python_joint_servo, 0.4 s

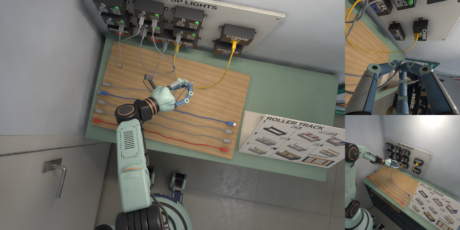R joints -22 12 116 90 -60 -15, 532 -13 1129, 63 -66 -40, -17 -62 76, 5, tips 0 -14 146, 2 1 141, -12 8 146. Torso joints 270. Base. Camera 347 27 2015, 8 -1 -100, 17 -98 2
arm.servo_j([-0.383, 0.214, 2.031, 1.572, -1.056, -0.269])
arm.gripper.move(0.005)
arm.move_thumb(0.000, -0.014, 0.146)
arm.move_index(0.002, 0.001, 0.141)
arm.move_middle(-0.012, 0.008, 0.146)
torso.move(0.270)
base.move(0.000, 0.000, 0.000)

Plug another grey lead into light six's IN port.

arm.servo_j([-0.365, 0.236, 1.898, 1.427, -0.885, -0.483])
arm.gripper.move(0.000)
arm.move_thumb(0.000, 0.002, 0.137)
arm.move_index(-0.004, -0.002, 0.137)
arm.move_middle(0.005, -0.011, 0.132)
